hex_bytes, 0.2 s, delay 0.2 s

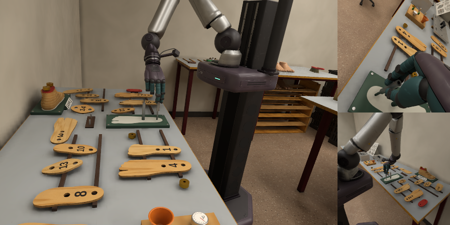R -13 279 870, 7 100 -2, 22 -3 -97, 3, tips 15 36 125, 24 53 126, 6 55 125, -11 42 57, -22 41 52. Base. Camera 378, 3 35 93, 100 -10 0

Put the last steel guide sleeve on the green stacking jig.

7FE7F4815800800800F857F47A681A80C84781580082680D800800800800800800800800800
